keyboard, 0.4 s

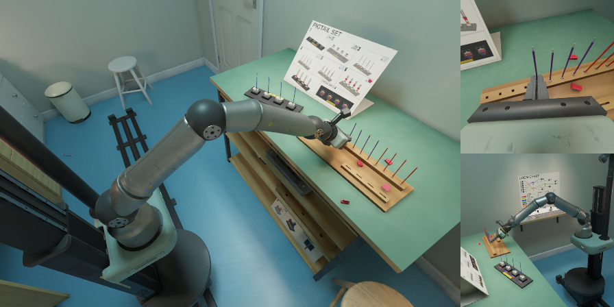R 396 629 570, 78 56 28, 34 0 -94, 2. Base. Camera 697, -6 77 64, 100 8 0

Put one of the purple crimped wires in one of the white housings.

> a29 r21 w10 k1 j3 x2
